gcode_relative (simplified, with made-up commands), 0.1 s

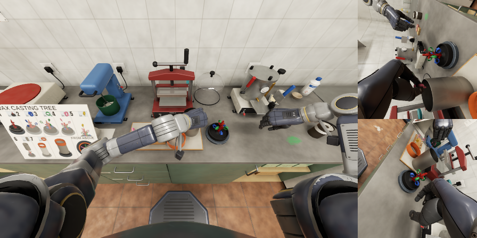R 411 -409 172, 23 -4 -97, 20 98 0, 13, tips 15 27 125, 15 67 125, 6 43 74, -10 40 66, -22 39 59. L 437 -77 200, 69 0 -73, -10 99 -9, 0, tips 15 -40 125, 17 -52 126, 6 -44 67, -10 -41 60, -22 -40 54. Base. Head 0 53. Camera 108 -2 641, 61 0 -80, 0 -100 0

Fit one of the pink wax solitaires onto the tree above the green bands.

T1 G91 G1 X0.0 Y0.0 Z0.0 A0.0 B0.0 C0.0 S12.7
T2 G91 G1 X-5.3 Y-24.7 Z-4.5 A0.2 B-3.0 C0.1 S0.0
